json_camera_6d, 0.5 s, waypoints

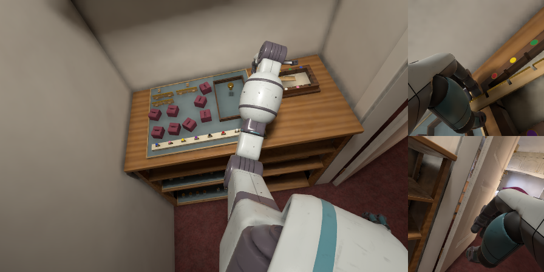R 629 342 828, 32 -5 95, 47 -86 -20, 30, tips 21 33 154, 30 83 155, 6 83 154. L 260 -280 1013, -2 51 86, 3 86 -51, 31, tips 21 -32 153, 30 -83 155, 6 -83 154. Base. Camera 1604, -18 -52 -83
{"right": {"position": [0.629, 0.342, 0.828], "rotation": [-0.823, -0.508, 0.254, 0.470, -0.860, -0.200], "gripper": 0.030, "thumb": [0.021, 0.033, 0.154], "index": [0.030, 0.083, 0.155], "middle": [0.006, 0.083, 0.154]}, "left": {"position": [0.260, -0.280, 1.013], "rotation": [0.999, -0.021, 0.031, 0.034, 0.858, -0.513], "gripper": 0.031, "thumb": [0.021, -0.032, 0.153], "index": [0.030, -0.083, 0.155], "middle": [0.006, -0.083, 0.154]}, "base": [0.000, 0.000, 0.000]}

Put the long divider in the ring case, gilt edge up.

{"right": {"position": [0.629, 0.342, 0.828], "rotation": [-0.825, -0.506, 0.252, 0.467, -0.861, -0.199], "gripper": 0.030, "thumb": [0.022, 0.033, 0.153], "index": [0.030, 0.083, 0.155], "middle": [0.006, 0.083, 0.154]}, "left": {"position": [0.260, -0.279, 1.012], "rotation": [0.999, -0.025, 0.038, 0.041, 0.853, -0.521], "gripper": 0.011, "thumb": [0.022, -0.035, 0.153], "index": [0.030, -0.076, 0.154], "middle": [0.006, -0.079, 0.153]}, "base": [0.000, 0.000, 0.000]}
